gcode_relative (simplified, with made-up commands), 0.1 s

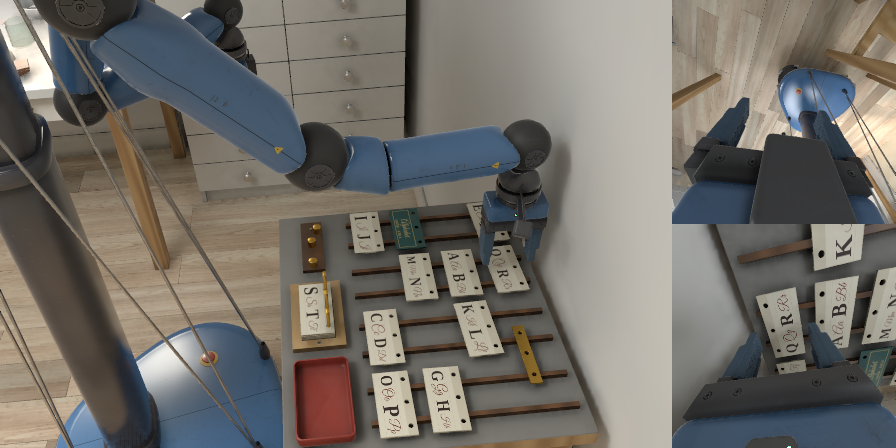R 631 -278 48, -1 0 -100, -98 22 1, 66. L 282 280 90, 0 0 -100, 0 -100 0, 94. Base. Camera 142 -1017 880, 19 73 -66, 95 -29 -5

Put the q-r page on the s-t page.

G4 P0
